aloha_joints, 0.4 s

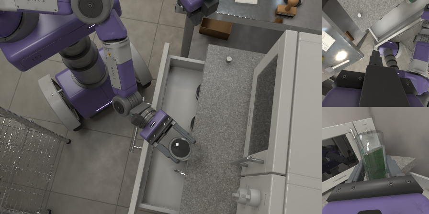R joints -59 107 -54 87 43 -65 -141, 631 91 231, 96 24 16, 27 -95 -18, 60. L joints 10 8 0 113 -23 59 3, 378 295 371, 0 0 -100, 0 -100 0, 0. Torso joints 280. Camera 675 -11 1040, -22 14 -97, 56 83 0
[0.167, 0.132, 0.002, 1.965, -0.407, 1.026, 0.045, 0.00, -1.022, 1.864, -0.951, 1.516, 0.745, -1.138, -2.454, 0.64, 0.280]

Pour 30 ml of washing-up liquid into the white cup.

[0.168, 0.129, 0.001, 1.968, -0.406, 1.024, 0.042, 0.00, -1.014, 1.855, -0.945, 1.520, 0.741, -1.144, -2.418, 0.53, 0.280]
